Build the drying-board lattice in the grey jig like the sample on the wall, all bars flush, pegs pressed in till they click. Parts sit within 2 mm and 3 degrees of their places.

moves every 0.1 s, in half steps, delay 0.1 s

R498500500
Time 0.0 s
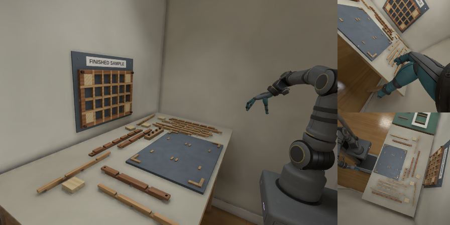C515 R630545476500600500409500542081t513490603i518589604m503590605e641498391

R498496500
R498486500e500486500
R498470502e500470500
R498452502e500454502
R500438502e500446502
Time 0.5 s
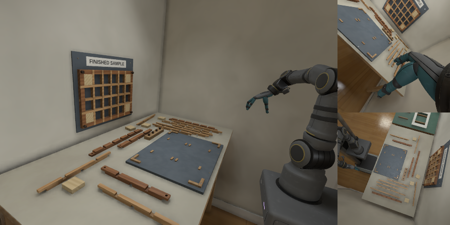C515 R630543476500600500409500542081t513490603i518589604m503590605e641496391

R500432500e500444500
R500436500e500444500
R498442500e500444500
R498446500e500444500
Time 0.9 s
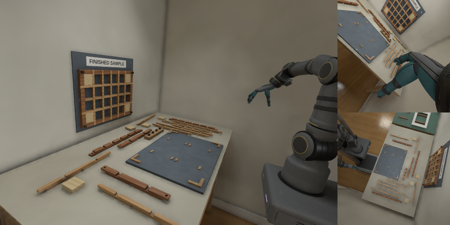C515 R630533476500600500409500542081t513490603i518589604m503590605e641487391

R498446502e500444500
R498444502e500444500
R498444502e500444500
R498446500e500444500
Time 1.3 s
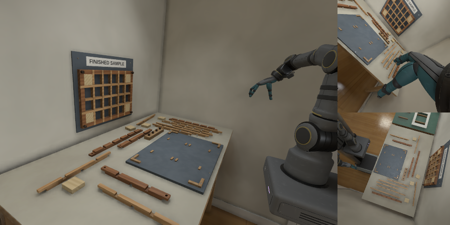C515 R630524476500600500409500542081t513490603i518589604m503590605e641478391

R498446500e500444500
R498448500e500444500
R498456500e500444500
R498472502e500460500
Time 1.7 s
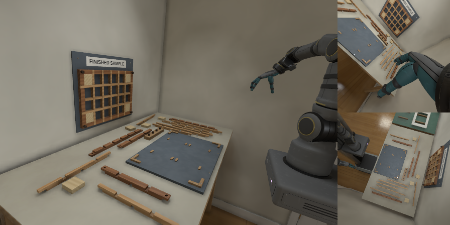C515 R630515476500600500409500542081t513490603i518589604m503590605e641469391

hold
hold
hold
hold
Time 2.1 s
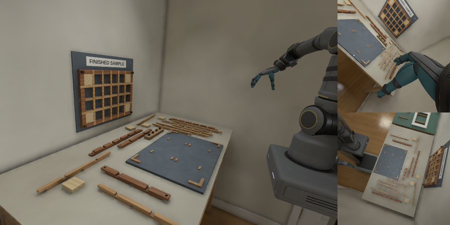C515 R630512476500600500409500542081t513490603i518589604m503590605e641464391

R500498500
Ri501500500
Rm501500500
Ri502500500m502500500
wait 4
R494500503i500499500
R473508510500506500500t500506501i500491501m500494500
R446518520500512500500t500511501i500486501m500488500
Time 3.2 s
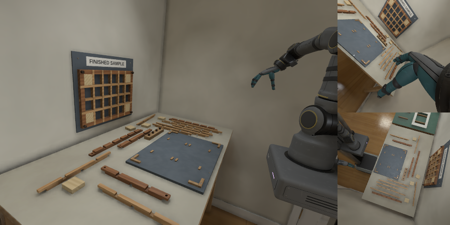C515 R630512476500600500409500542081t513490603i520588604m505590605e641464391

R414532532500518500500t500512501i500487501m500488500
R390540540500524500500t500512500i500488500m500488500
R377548546500528500500t500511500i500489500m500488500
R371550547500530500500t500512500i500490500m500488500
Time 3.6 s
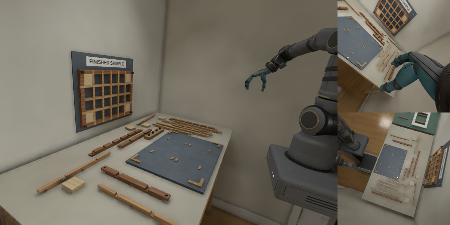C515 R619516480500600500413500550059t513503605i520573606m505576605e640464392

R369554545500532500500t500505500i500495500m500495500
R369556545502532500500t500504500i500497500m500495500
R369558543502534502500t500503500
R371560543502536502500t500500499m500499500
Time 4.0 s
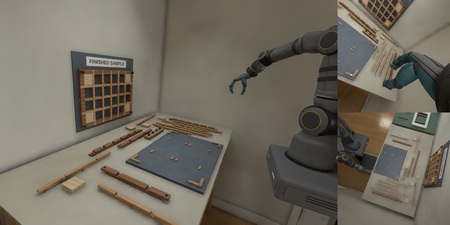C515 R599524487501600499423501564040t513512605i520564606m505566605e637465398

R371564543502538502500t500504499i500497499m500498499
R372568540502540502500t500502500i500500499m500499500
R374572538502542502500t500504500i500499500m500498500
R378576535502544502500t500500501i500502500m500500501
